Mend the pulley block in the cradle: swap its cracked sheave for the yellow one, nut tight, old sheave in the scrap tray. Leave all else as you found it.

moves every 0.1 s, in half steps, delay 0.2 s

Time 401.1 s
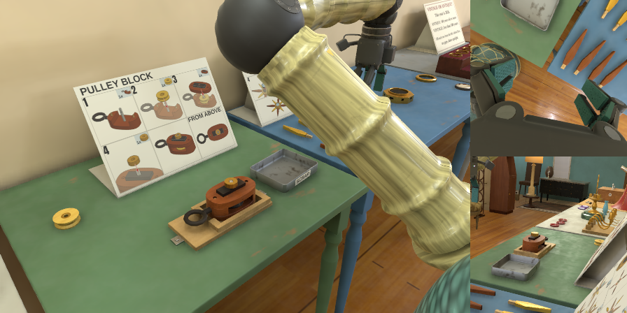C530 R581585469499600500556500583112e508525374

hold
Re510486494
Re527464483
Re539452476
Re543450474
Re545450476
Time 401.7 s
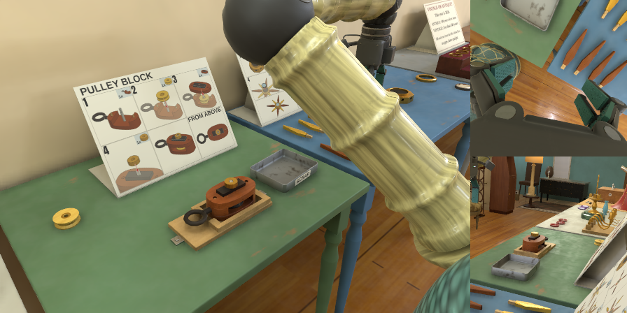C530 R581585469499600500556500583112e513519371

Re547452478
Re549454478
Re551456480
Re553456482
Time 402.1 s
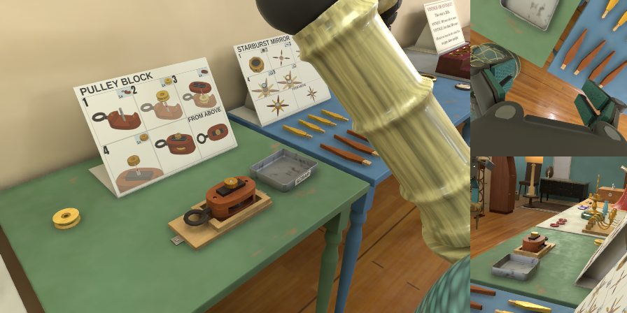C530 R581585469499600500556500583112e523509366

Re555458483
Re555460485
Re557462485
R502500498e557464487
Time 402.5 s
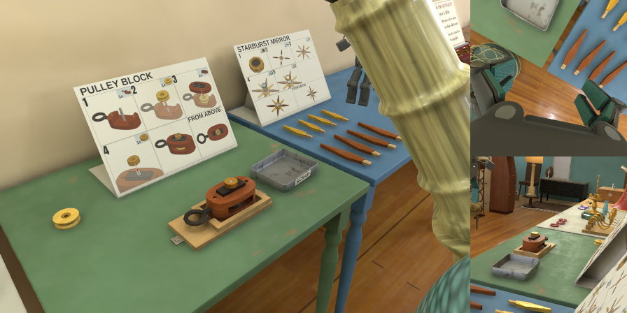C530 R581585469500600500556500583112e534500362

Re560466489
R500500500e562468491
Re562470493
Re562472493
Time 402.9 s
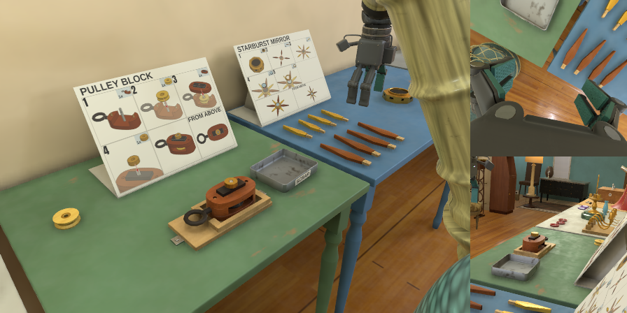C530 R581585469500600500556500583112e547492360

Re560474493
R481502489
R455508478
R426514465500502498500
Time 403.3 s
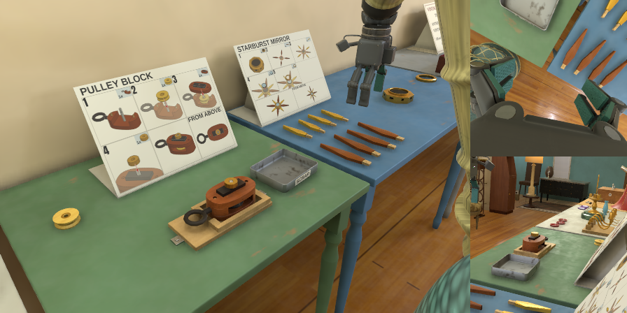C530 R580585468499600500556500583112e556488358

R410518456
R404522452500502500500e476508451
R402522452500504502500e524486457
R406520454500504502500e538482464
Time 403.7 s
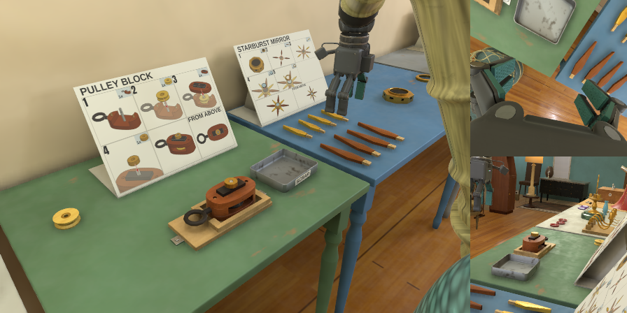C530 R562589460501600500557499582112e546491348

R404522452498504502500e533486470
R400522452498504502500e523492475
R402522452500504502500e517492481
R404522452e522490489
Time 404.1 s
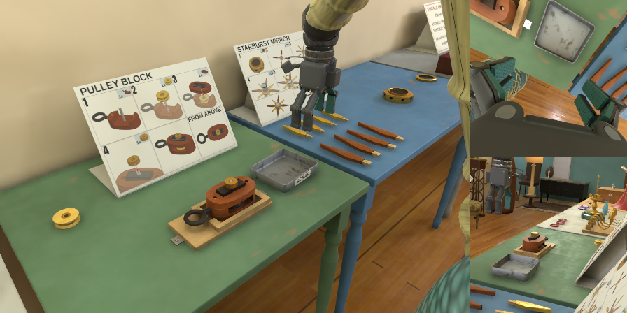C530 R541594450501600500560499580112e551489341

R402524454500502502500e516492495
R402524454498504502500e506498500
R402524454498504502500e500500502
R404526454500504504500e496502504
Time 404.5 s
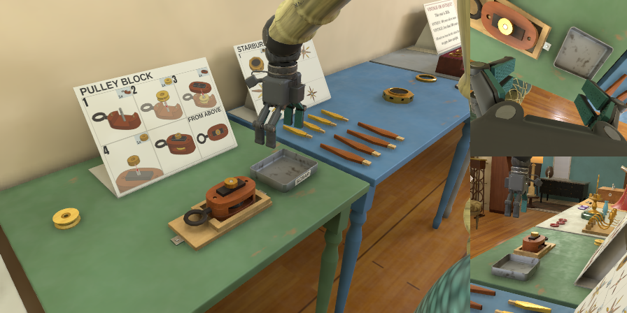C530 R520599440501600500562499578112e553488339

R408530454e494502510
R424530463e491504514
R449528476498500502500e486506511
R473518489e490504508
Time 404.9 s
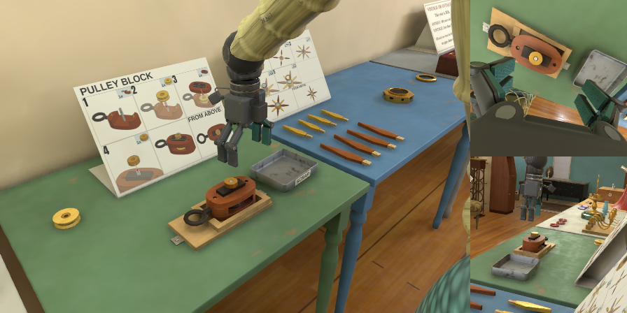C530 R501606431501600501564499577112e550489339

R490508494e498502506
Re502498504
R500500500
hold
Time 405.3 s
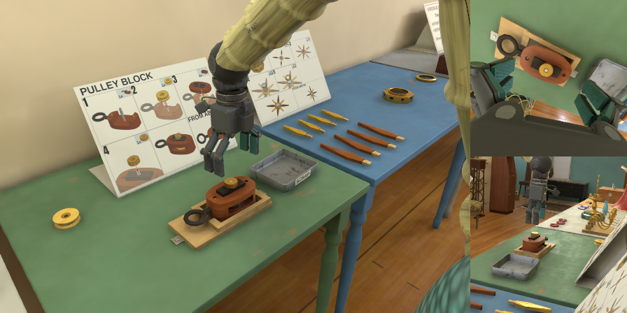C530 R497608429500600500564500577112e548490340

hold
R494514496500500500460
R490530494500500500460e486508507
R492540496500500500460e485508513
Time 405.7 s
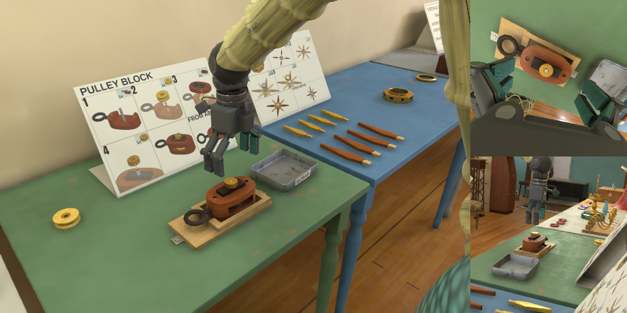C530 R497609429500600500564500577111e548490340

R498538500500500500460e487506515
R502532500500500500471e489504513
R500524498e492504508
R500512498e496502504
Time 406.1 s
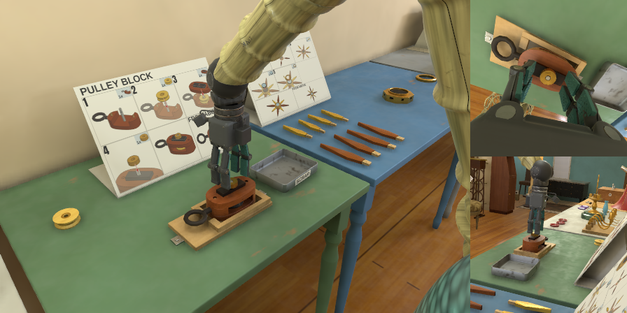C530 R496618429500600500564500577043e544492344

hold
hold
hold
R500500500500500500460
R500500500500500500460
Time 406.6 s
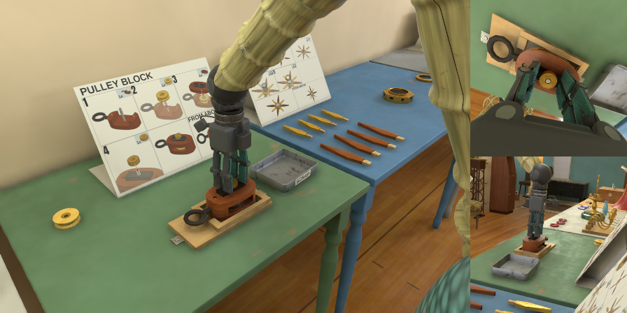C530 R496619429500600500564500577043e544492344

R500500500502500500460
R500500500502500500471
hold
hold
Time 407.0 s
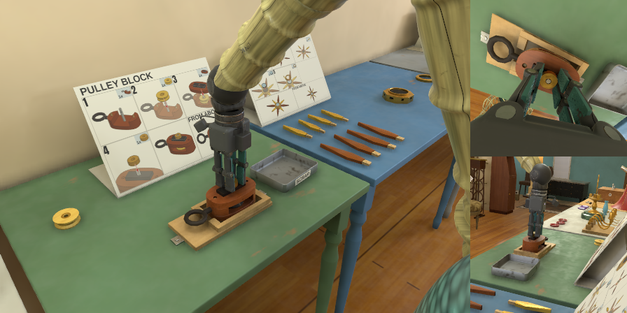C530 R496619429500600500564500577028e544492344

R500500500500474500500e519490519
R500500500500430500500e550478554
R500500500500400500500e559478559
R500500500498392500500e536488536
R500500500498392500500e513496513
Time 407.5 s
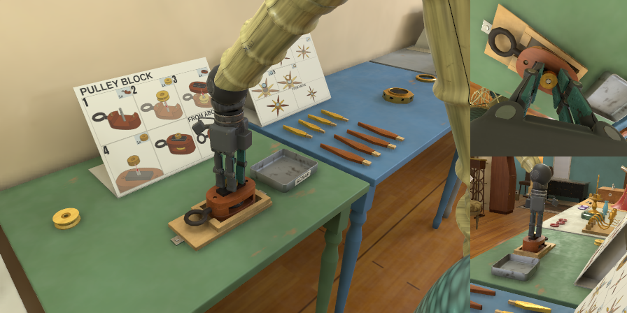C530 R496619429500600500535500594028e552489352

R500500500498396500500e502498504
R500500500498396500500e502500502
R500500500498396500500e500500502
R498500500500396500500e500500502
